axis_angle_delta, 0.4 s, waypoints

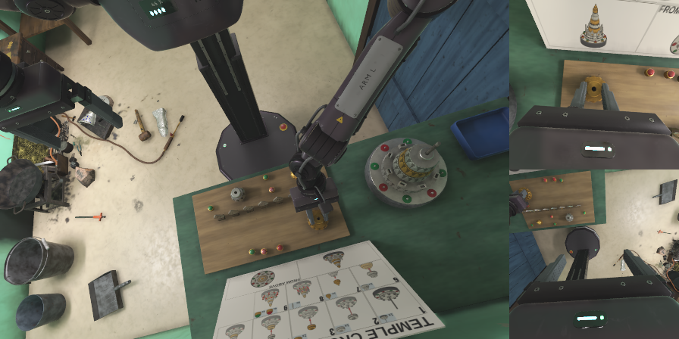R 363 -200 456, 0 0 -100, 0 -100 0, 110. L 558 162 53, 50 0 -87, 0 -100 0, 28. Base. Camera 640 101 778, -35 -10 -93, 23 95 -19

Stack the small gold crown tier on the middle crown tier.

right position: 0.1 0.0 0.0
left position: 0.1 0.5 2.0; rotation: 0.22 0.64 -0.73 0.2; gripper: 0.0
base: 0.0 0.0 0.0
